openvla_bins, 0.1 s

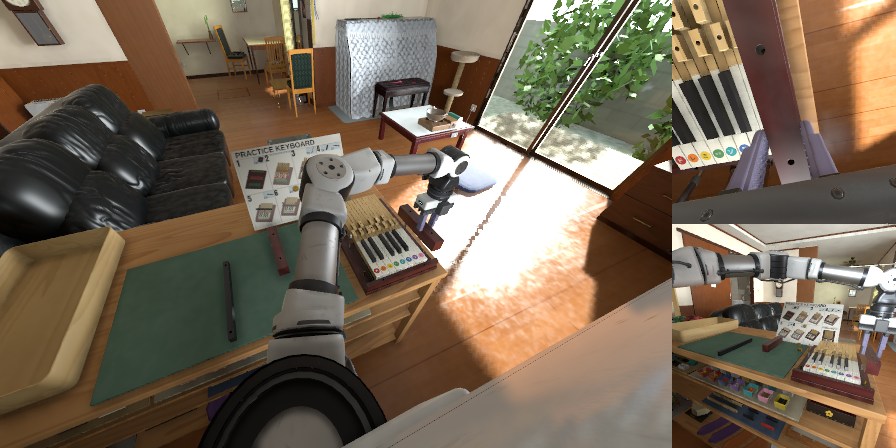R 291 3 727, -2 73 68, 93 -24 28, 34. Base. Camera 661, 0 -69 -72

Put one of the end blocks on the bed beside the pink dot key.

128 130 130 128 128 128 1 128 128 128
